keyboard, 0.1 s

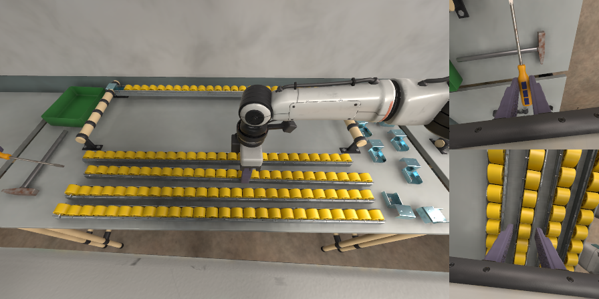R 62 483 262, 1 100 -1, -3 -1 -100, 47. L -631 391 268, -41 91 0, -1 0 -100, 22. Base. Head 3 54. Camera 525, 0 81 58, 100 0 0

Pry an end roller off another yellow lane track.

R> f8 L> x21
